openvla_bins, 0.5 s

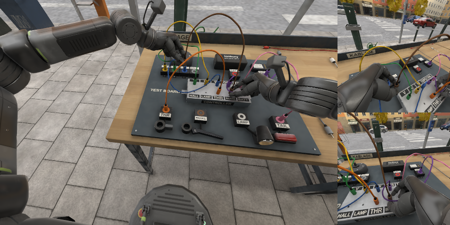R 241 -80 481, -52 19 83, 50 -72 48, 9, tips 15 30 124, 15 64 125, 7 43 75, -10 40 66, -22 40 59. L 54 -198 490, 65 60 47, -33 78 -53, 1, tips 15 -36 125, 16 -59 127, 7 -44 65, -10 -42 59, -21 -41 53. Base. Camera 419, -2 -57 -82

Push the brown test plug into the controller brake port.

125 123 123 88 183 89 27 128 128 128 128 128 128 128 128 128 128 128 128 128 128 128 128 128 128 128 128 128 0 128 128 128 128 128 128 128 128 128 128 128 128 128 128 128 128 128 128
